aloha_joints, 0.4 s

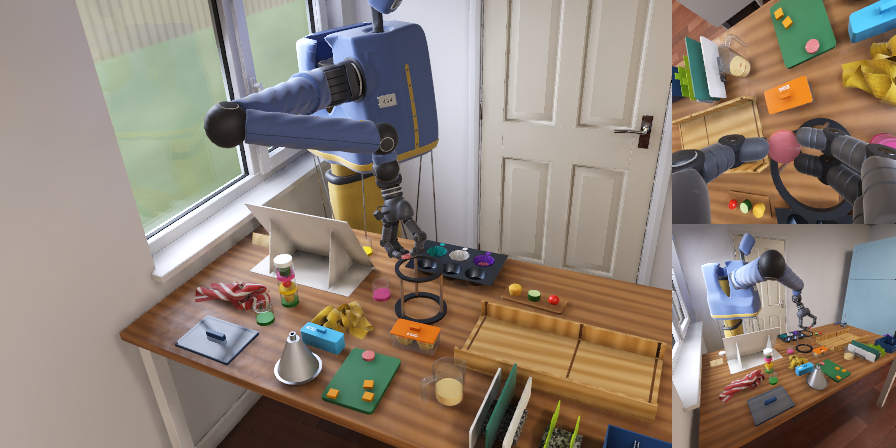R joints 105 61 -116 135 -72 -30 -28, 634 -346 234, 43 -8 -90, -89 -18 -42, 27, tips 0 -27 159, 15 22 160, -15 22 160. Torso joints 847. Base. Camera 1797 -1179 1132, -78 41 -47, 51 85 -10
[1.833, 1.066, -2.023, 2.363, -1.261, -0.523, -0.495, 0.17, 0.000, -0.027, 0.159, 0.015, 0.022, 0.160, -0.015, 0.022, 0.160, 0.847, 0.000, 0.000, 0.000]

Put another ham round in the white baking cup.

[1.799, 0.856, -1.987, 2.408, -1.250, -0.515, -0.321, 0.15, 0.000, -0.025, 0.158, 0.015, 0.021, 0.160, -0.015, 0.020, 0.160, 0.848, 0.000, 0.000, 0.000]
